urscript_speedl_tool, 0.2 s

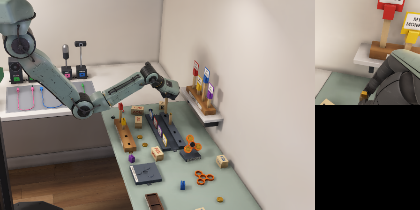R 116 1019 1865, -7 87 49, 99 -1 16, 0, tips 19 43 148, 22 66 150, 8 54 77, -13 50 68. Base. Camera 1945, 3 50 87, 100 -6 0

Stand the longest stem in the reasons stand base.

speedl(in_tool([0.039, -0.032, -0.125, 0.00, 0.00, 0.00]), a=5)
rq_move(255)
set_thumb([0.000, 0.000, 0.000])
set_index([0.000, 0.000, 0.000])
set_middle([0.000, 0.005, -0.004])
set_ring([0.000, 0.011, -0.005])
set_base([0.000, 0.000, 0.00])
